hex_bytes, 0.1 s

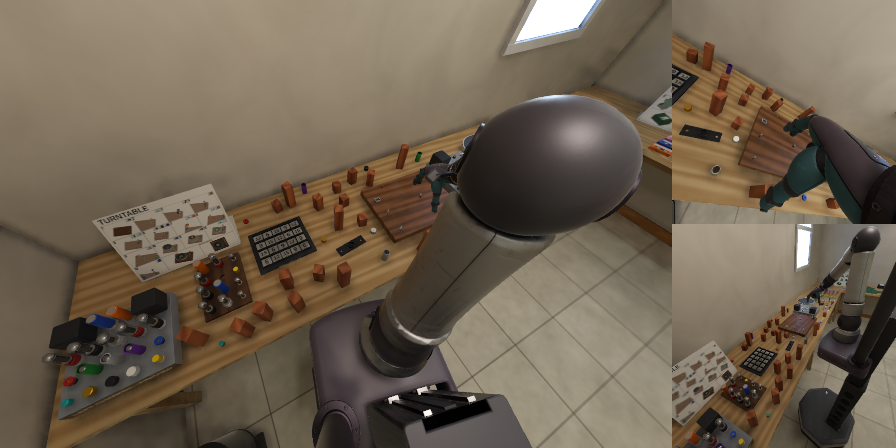R 279 513 477, 0 100 0, -23 0 97, 96, tips 15 -12 123, 23 106 124, 6 106 125, -10 40 66, -21 39 60. Base. Camera 925, 0 82 58, 100 0 0

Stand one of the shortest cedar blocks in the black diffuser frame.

7F48068048008008000008008008008008008008008008008008008008008008009096E97FF
